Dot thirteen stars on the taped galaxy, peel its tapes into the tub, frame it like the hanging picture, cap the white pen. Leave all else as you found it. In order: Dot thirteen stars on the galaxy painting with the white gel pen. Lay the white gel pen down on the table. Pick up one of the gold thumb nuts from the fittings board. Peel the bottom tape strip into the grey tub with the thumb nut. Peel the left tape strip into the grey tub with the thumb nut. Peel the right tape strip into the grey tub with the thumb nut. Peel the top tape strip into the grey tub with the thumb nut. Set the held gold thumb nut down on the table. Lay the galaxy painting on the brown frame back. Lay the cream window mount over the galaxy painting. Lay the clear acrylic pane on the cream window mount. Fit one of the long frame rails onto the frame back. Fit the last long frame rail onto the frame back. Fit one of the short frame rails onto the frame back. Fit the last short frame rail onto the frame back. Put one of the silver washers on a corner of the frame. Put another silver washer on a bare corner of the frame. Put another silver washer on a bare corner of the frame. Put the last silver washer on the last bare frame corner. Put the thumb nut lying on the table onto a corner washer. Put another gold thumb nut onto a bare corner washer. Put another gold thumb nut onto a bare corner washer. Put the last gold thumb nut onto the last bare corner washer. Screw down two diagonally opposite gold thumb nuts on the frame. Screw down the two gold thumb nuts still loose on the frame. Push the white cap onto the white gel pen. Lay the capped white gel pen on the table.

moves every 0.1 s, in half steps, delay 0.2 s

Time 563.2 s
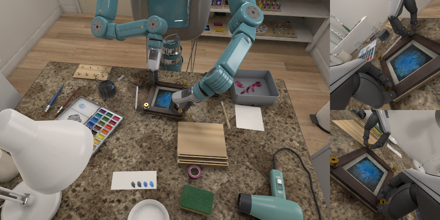C553 R489655413501600500473500404006t509535623i523553624m507560626e429624464 L515655368499600501599501490007t520464624i524441626m506444624e573593423

Lt495482493m500506497
Rt513522491i498493497 Lt496480492i497514495m500507497
hold
Rt511518493i498494497m500488494 Lt497484494i497511496m500506497
Rt503507498i499498499m500495498 Lt499494498i499504499m500502499
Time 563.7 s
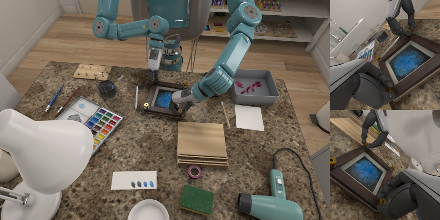C553 R489655413500600500471500404006t511535624i524554625m506560626e431625464 L515655368500600500599500488007t517464624i524442626m506444625e571592423

Rt499500500i500501500m500501500 Lt500501500i501500500m500499500
Rt499499500 Lt500501500i500499500
Rt500499500i500502500m500502500 Lt500502500i500498500m500498500
Rt501498500i500502500m500502500 Lt500502500m500498500
Rt502496500i500507500m500505500 Lt499505500i500494499m500494500
Rt504492500i501512500m500506499 Lt499506500i500493499m501491500
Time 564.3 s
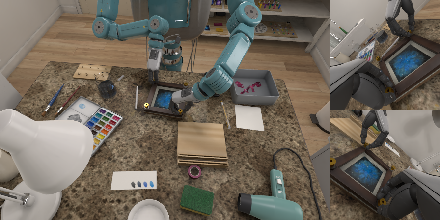C553 R489655413500600500471499404011t509533624i524556625m506562626e431625464 L515655368500600500599500488012t518467624i525439626m505441625e571592423

Rt504495500i500510500m500504499 Lt498504500i499495499m501493500
Rt503498501i500505501m500501500 Lm501497500
Rt502500500
hold
Rt501500500
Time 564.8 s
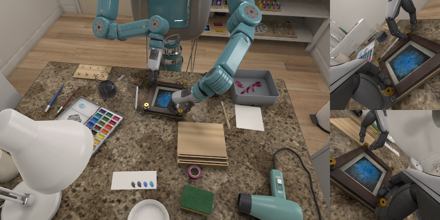C553 R489655413500600500471500404025t514527624i524567626m506567626e431625464 L515655368500600500599500488025t516473624i524433625m507433625e571592423

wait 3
R497500501500466500500 L500502500501466498500
R496500500500432500500 L501502503499432497500
R494500501500418500500 L501500506498418499500
R497500501500418500500e423460498 L498498506499420502500
R497500501501420498500 L497500505501420503500e543516518
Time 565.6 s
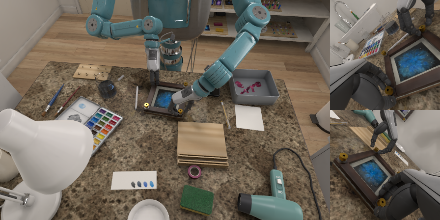C553 R489655413500600500502500400025t515526624i524567626m506567626e424623464 L515655368502600500598498519025t515473624i524433625m507433625e579594424

R498498499501438498500 L496500502501436503500e520528520
R500498500501468498500 L498498499501466503500
hold
R498502499500500500500 L501500498500500500500
hold
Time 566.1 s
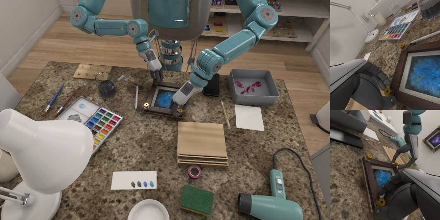C553 R489655413500600500551500414025t515526624i524567626m506567626e409614463 L515655369500600501576500565025t515473624i524433625m507433625e589597429

hold
hold
hold
R501502503
hold
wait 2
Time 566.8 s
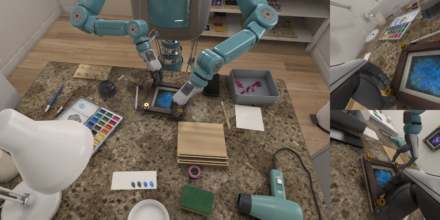C553 R489655413500600500550500414025t515526624i524567626m506567626e409614464 L515655369500600500577500564025t515473624i524433625m507433625e589597428

Rt501505500i500494500m500494500 Lt500495500i500504500m500504500
R498500499500502500500 L500500500500502500500
Rt500505500i499493499m500494499 Li500504500m500505500
R500500500500502500500t500504500i499493499m500494499 L500500500500502500500t500496500i500504500m500505500
R500500500500502500500t500504500i500494500m500494500 L500500500500502500500i500504500m500505500
R500500500500502500500t500499500i500499500m501500500 L500500500500502500500t499497500i500504500m500499500
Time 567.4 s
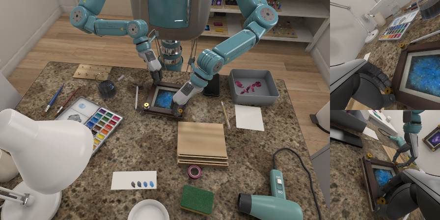C553 R488655413500600500549500413014t515531624i524560625m506561625e409614464 L515655369500600500577500563016t516468624i524437625m507438625e589597428

R500500500500502500500t501509497i499496498m500496497 L502500501500502500500t499501500i500505500
R502500501500508500500t502519493i498492496m500492495 L502500501500508500500i500505500
R503500499500532500500t503525490i497488495m499488494 L503502499500532500500t501491498i499503499m499507498
R504500500500556500500 L506502499500556500500t502483495i498507497m499510497
R507500500500568500500i498489496m499488494 L506500499500568500500
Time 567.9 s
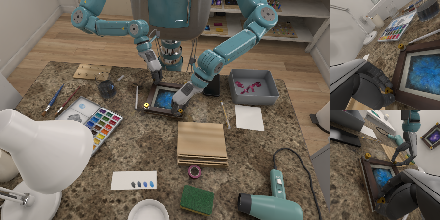C553 R489655413500600500540500408009t516534624i524557625m507559625e412616464 L515655369500600500584500554011t515467624i524442626m506438625e589597428

R507498500500570500500 L507500497500572500500t500484494i498509496m500508496
R506498499500572500500m499487494e572526492 L505500496500572500500t499482493i498511496m500509496
R504498498500568500500 L504498498500568500500t498481492i498511495m500511495
R503498499499542502500t507520493i498493497m499488495 L503498499500544500500t495483493i498510496m500509496
R502498501501516503500t510522492i498493497m500487494 Lt494487495i498508497m500508497
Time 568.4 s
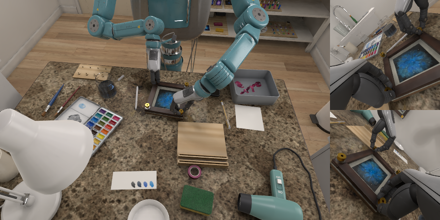C553 R490655413501600500478500402006t510536623i524554624m506559625e429624464 L516655368500600501600500495006t520463623i524442625m506441625e575595424

Rt511522491m500486493 Lt494486495i498509497
R500498500500500500500 Lt494483493i498510496m500509496
Rt511522491 Lt494481492i498511496m500511495
Lt494479491i498512495
hold
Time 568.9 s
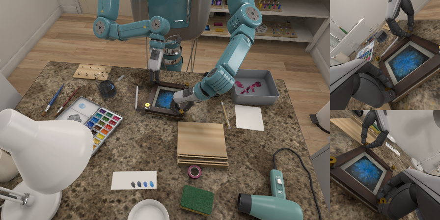C553 R490655413500600500472500404006t510536623i524555624m506560625e431625464 L516655368500600501599500488006t519463624i523442625m506441625e572594423

Rt512522492 Lt494480491
hold
Rt513522491i497492497 Lt493480491i498510496m500512494
hold
L500496500
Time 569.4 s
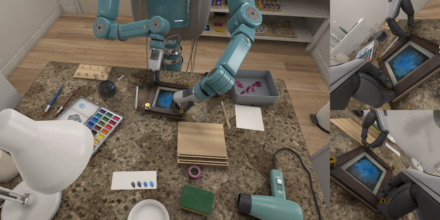C553 R490655413500600500472500404006t511536623i524555624m506560625e431625464 L517655368500600500599500488006t519462623i524443625m506440625e572594423

Rt506512497i499495498m499492497 Lt496490496i499505498m500506497
Rt499500500i500499500m500499500 Lt501500500i499500500m500501500
Rt499499500i500501500m500501500 Lt500501500i500499500m500499500
Rt500499500i500502500m501502500 Lt500501500i500499500m500499500
Rt501499499i500502499m500502499 Lt499501500i500499500m500498500
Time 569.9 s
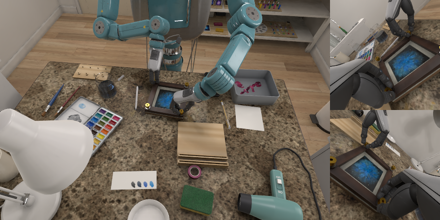C553 R490655413500600500472500404010t511534624i524556625m506561626e431625464 L517655368500600501599500488010t519464624i524441625m506439626e572594423

Rt501498499i500502499m500502499 Lt499502500i500498500m500498500
Rt502493500i500508500m500506499 L500500500t498507500i500494500m500494500
Rt503494501i500510501m500505500 Lt497508500i500492499
Rm500503500 Lt497506500i500495500m500497500
Ri500503501
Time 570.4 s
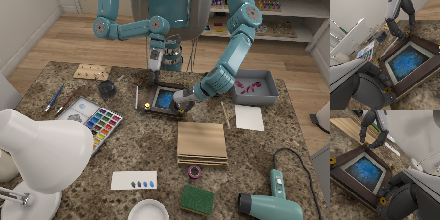C553 R490655413500600500471500404022t513528623i524565625m506567625e431625464 L517654368500600501599500488022t518471624i524435625m506433626e572593423

Rt501499500i500499500m500499500 Lm500501500
hold
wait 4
R498500499500464500500 L500500500498464499500
R498502499500428500500 L498502499498426499500
R496500500500412500500e411462502 L499502502500412500500
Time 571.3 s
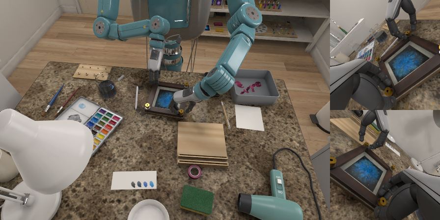C553 R490655413500600500471500404025t514527624i524566625m506567625e431625464 L517654368500600501599500488025t516473624i524433625m506433626e572593423

R497500501500412500500 L498500503502414501500e560510522
R496498500501416498500 L498498503501418503500e537528524
R497500501501444498500 L497500501499444502500
R498498499 L499498497499476502500
hold
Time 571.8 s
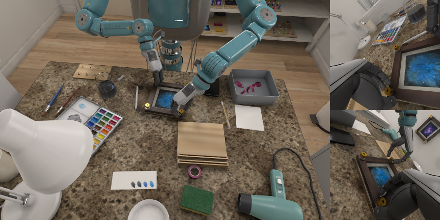C553 R490655413499600500542500409025t515527624i524566625m506567625e412616463 L516655369501600501583499556025t516473624i524433625m506433626e589598429

hold
hold
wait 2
L500502500
hold
hold
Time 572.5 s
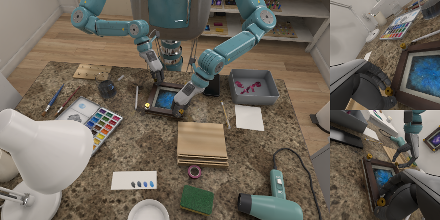C553 R490655413500600500550500413025t515527624i524566625m506567625e410614463 L516654368500600500577500564025t516473624i524433625m506433626e589600430

hold
Rt501504500i500496500m500496500 Lt499496500i500504500m500505499
L500500500500502500500
R500502500500502500500i500496500m500496500 Li500505500m500505500
Rt500503500i500495500m500496500 L500500500500502500500t500497500i500505500m500504500
R500500500500502500500m500496500 L500500500500504500500t500497500i500505500m500504500
R500498500500502500500t500503500i500495500m500496500 Li500505500m500505500
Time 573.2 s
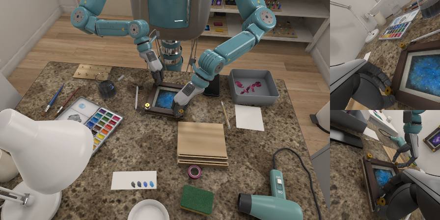C553 R489655413500600500549500413017t515530624i524562625m506562625e410614463 L516655368500600500577500563017t515470624i524438625m506438625e589600430

R500500500500504500500i499495500m500495500 L500500500500502500500t500497500i500501500m500499500
R500500500500508500500t500499500i499499500m500499500 L500500500500506500500t500499501
R502500501500530500500t501512497i498495498m500494497 L502500501500530500500t501489497i498506498m500506497
R504500500500556500500t503525491i498489495m499489494 L503500499500556500500t502478491i497513495m500513494
R504500500500568500500t504532485i497484493m499484491 L506500499500568500500t502478491i497513495
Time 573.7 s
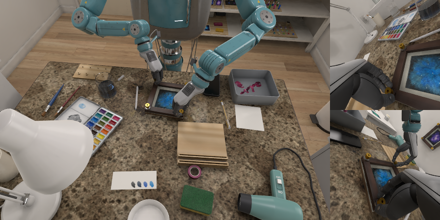C553 R490655413500600500544500410013t515531624i524558626m506559626e413616463 L516655368500600500581500559012t515467625i524440626m506439625e588599429

R506500499499572502500i497487494e566530497 L507498497500572500500t502477489i497514494m499512494
R504498498499572502500t505531486i497487495m499481491 L504498498500572500500t500477490i497515494
R504498498500568500500i498488495m498480490 L504498498499568502500t498477490m499510496
R502498501500542500500 L503498499499544502500t495480492i498515494m500507497
R502500501500516500500t510525490i499494498m494482491 L500498500498518499500t495480491
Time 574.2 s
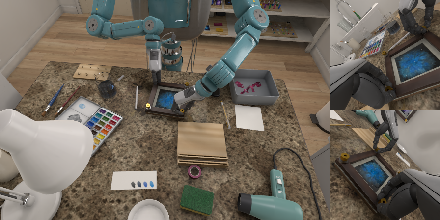C553 R491655413500600500490500401007t511535623i523554624m509561626e426623464 L517655368500600501600500507006t520464623i523440626m505444624e578597425

Rt512525489i498496498m494481490 L500498500t494479491
Rt512529487i498494497m495479489 Lt495476489i497516494m500508496
Rt512531485i497490495 Lt496473487i496517493m500511494
R500498500 Lt497472486i496517493m500512494
Rm496479489
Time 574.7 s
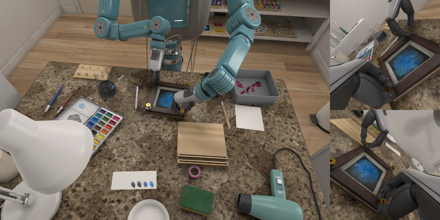C553 R491655413500600500471500404007t511535623i524554624m508560625e432625464 L517655368500600500599500488006t518464623i524442625m505444624e571595424

Rt511531485 L502496501i497518492
hold
Rt512531485m500482490
hold
L500498500t496472487
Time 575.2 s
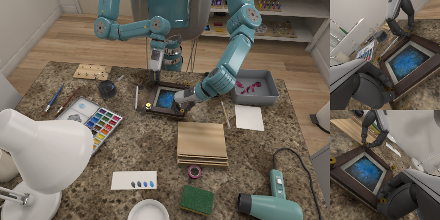C553 R491655413500600500471500404006t512536623i523554624m504558625e432625464 L517654368500600500599500488006t518464623i524441625m506444624e572594424

Rt506516495i499494498m502491496 Lt497485495i498509497m500506497
Rt500499500i500499500m501500500 Lt501500500i500501500m500501500
Rt500499500i500501500m501501500 Lt500501500i500499500m500499500
Rt500499500i500502500m500501500 Li500498500m500498500
R500500500t501499500i500503500m500502500 Lt499501499i500498499m500498499
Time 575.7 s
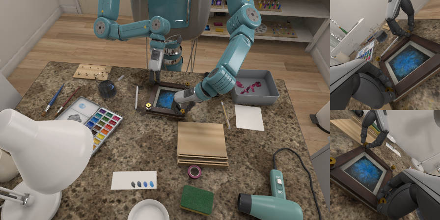C553 R491655412500600500471500404009t511533623i524555625m503560625e432625464 L517655368500600500599500488010t519466624i524440626m505443625e572594424

Rt501498500i500503500m499502500 Lt499502499i500498499m500497499
Rt503493500i500509500m501507500 Lt498506500i500494500m500492500
Ri500510501m502505500 Lt497507501m501491501
Rt503496501i500507501 Lt498505501i500497500m501495501
Rm502501500 Lt498502501
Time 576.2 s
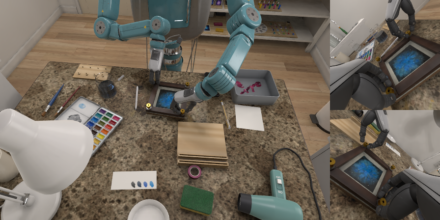C553 R491655412500600500471500404022t513528623i524564625m504566625e432625464 L517654368500600500599500488022t517471624i524434625m506435625e572594423

hold
hold
Rm501500500
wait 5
L500502500
hold
hold
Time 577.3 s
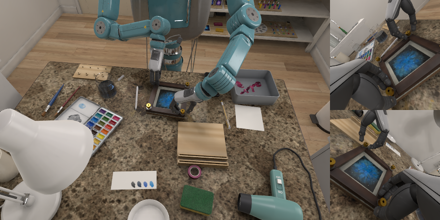C553 R491655412500600500471500404025t515526624i524567626m506567625e432625464 L517654368500600500599500488025t515474625i524434625m506433625e572594423

hold
R497500501500466500500 L502500501500466500500
R496500502500432500500e427476498 L501500503500432500500
R496500502499418502500 L501500506500418500500
R497500501500418500500 L498500506500418500500
R500500500501416498500 L498500503499418502500
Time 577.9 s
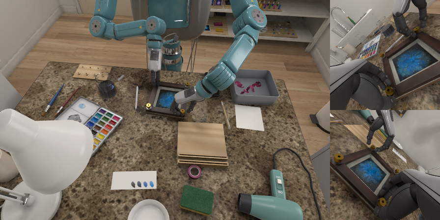C553 R491655413500600500502500400025t515526624i524567626m506567625e421621463 L518655368501600500598499519025t515474625i524434625m506433625e584598427

R500498500501422498500 L497500501501422503500
R498498499498452499500 L498498499501450503500
R498498499498482499500
L502502501500496500500
L500500500
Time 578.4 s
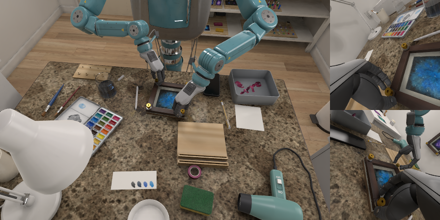C553 R490655413500600500556500417025t515526624i524567626m506567625e410614463 L517654368500600500572500569025t515474625i524434625m506433625e591600430

L500500500
Rt500503500i500496500m500497500 Lt500496500i500502500m500503500
Rt500506500i500494500m500495500 Lt500494500i500504500m500505500
R500502500502502501500i500494500m500495500 L500500500500502500500t500494500m500505500
Rt500505500i500494500m500494500 L500500500500504500500t500494500i500504500m500505500
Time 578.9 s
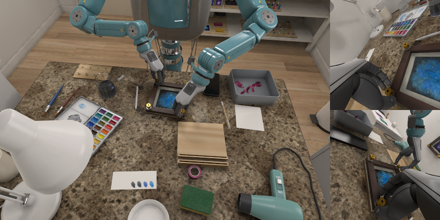C553 R490655413500600499558500418022t515528624i524565626m506565626e410613463 L517654368500600500571500571022t515472625i524435625m506435625e591600430

R500500500500502500500t500505500i500494500m500494500 Lt500495500i500504500m500505500
Rt500502500i500494500m500494500 L500500500500502500500t500495500i500504501m500500499
R500500500500504500500t501506498i499496498m500497498 Lt500500499i500504500m500499499
Rt502518493i498492496m499492495 L500502500500502500500i500506500
R500500500500506500500t503528488i497487494m499488493e501498498 L500502500500506500500t500491498i499503499m500505499
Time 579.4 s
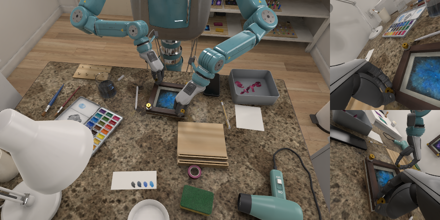C553 R490655413500600500556500417010t515532625i524557626m507559626e410614463 L517654368500600500572500569012t515466625i524440626m507438625e591600430

R500498500500526500500t504530487i497486494m499486493e512508500 L500500500500526500500t502479494i498508497m499510497
R502498501500546500500i497486494 L502500501500548500500t502478493i498508496
R502498501500558500500 L501500498500558500500t502478492i498510496m499510496
R500498500500556500500t507528487m499484492 L501500498500556500500t501476490i498510496m500512495
R500500500500536500500t508528487 L498500499500536500500t500475489i497511495m500513494
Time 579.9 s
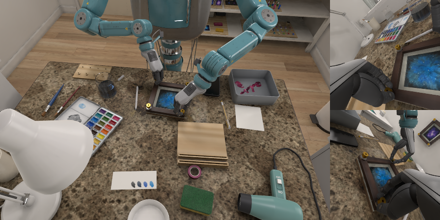C553 R490655413500600500530500405007t512536624i525555625m507559625e415618463 L517655369500600500589500545007t518463624i524443625m506439625e589598429

R500500500 Lt498477490
Rt511528487i496488495 Lt496480492i498509496m500510495
Lt496478490i498511496m500512494
Rt512528487m496482491 L500498500t496475488i498512495m500513494
Lt497472486i497513495m500514493
Rt513529487
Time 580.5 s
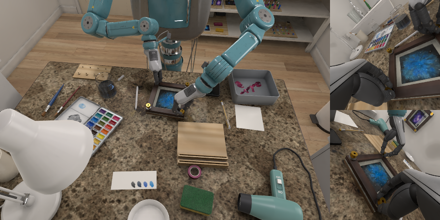C553 R490655413500600500515500401007t510536623i525555625m509560626e419620464 L517655368500600500595500531006t519462624i524443625m506440625e586598428

R498496499 Lt496473487m499515493
Lt495473487
R500498500t503527488i497491496
hold
hold
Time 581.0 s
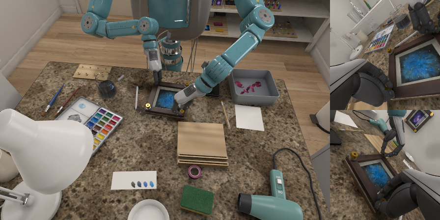C553 R490655413500600500515500401005t519537623i524553624m507560626e419620464 L517655369500600500595500531005t519461624i524443625m506439625e586598428

Rt501525488m498481490
Rt495518491i498489496m498485493
Rt496516492i498486494 Lt497476489i497512495m500515493
Rt495511495i499489496m498490495 Lt497489496i499505498m500507497
Rt493496501i501499498m500500498 Lt500501500i500499500m499500500
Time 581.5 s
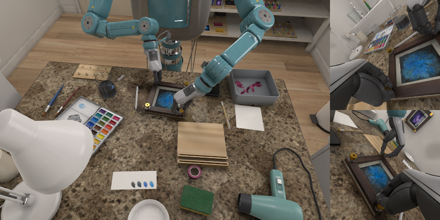C553 R491655412500600500515500401000t524548620i522555625m507556625e419620463 L517655369500600501595500531005t519461624i524443625m506439625e586598428

Rt492482504i501509500m501509500 Lm499499500
Rt492479504i501510500m500511500 L505500496t499501500i499499500m500498500
Rt492478504m500510501 Lt499502500i499499500m500498500
Rm500507501 Lt499503500i500497500m500496500
Rt499497501m500501501 Lt497510500i499493500m501493500
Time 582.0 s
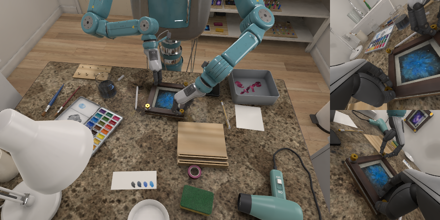C553 R490655413500600500515500401021t516529624i524565625m506566625e419620464 L517655369500600500595500531011t520464624i525439626m505437625e586598428

Ri500501500 Lt497509500i499493499m501495500
Rm500498500 Lt497506500i499494499m501499500
Rt500501500 Li500499500m500502500
hold
Li500502501
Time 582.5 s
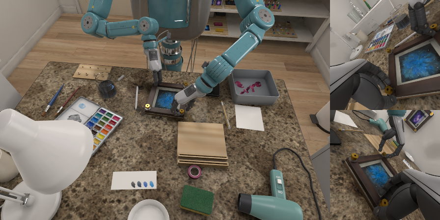C553 R490655413500600500515500401026t515526625i524567625m506567626e419620464 L518655368500600500595500531026t516473624i524431625m506432625e586598428

hold
Li500501500
hold
hold
R492500497 L496500500t499500500
R488500497 L493500500500498500500
R489500498500498500500
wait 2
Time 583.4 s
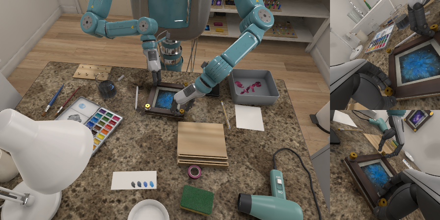C553 R489655412500600500515500401026t515526625i524567625m506567626e418620464 L516655368500600500595500532025t515473624i524433625m506433625e585598428

hold
Rt500506500i500495500m500495500 Lt500495500i500505500m500505500
R499500497
Rt500506500i500495500m500495500 Lt500495500i500506500m500505500
R500500500500502500500t500505500i500495500m500494500 L500500500500502500500t500496500i500506500m500505500
Rt500501500i500495500m500494500 Lt500496500i500506500m500505500
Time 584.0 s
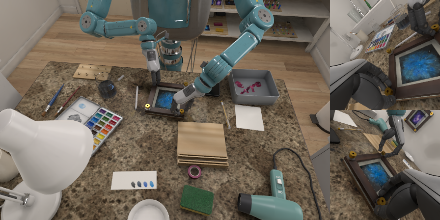C553 R488655412500600500515500401017t515531625i524563625m506563626e418620464 L517655368500600500595500532017t515469624i524438626m506437625e586598428

R500500500500502500500i500494500m500494500 Lt500496500i500506500m500501500
Ri500496500m500500499 L500500500500502500500t500496499i499503499m500503499
R500500500500506500500t501511497i499497498m500495497 L500500500500506500500t501488496i498505498m500506497
R499500502500526500500t502520494i498494497m500492496 L501500498500524500500t502484494i498507497m500509496
R500500500500546500500e541516496 L501500498500546500500
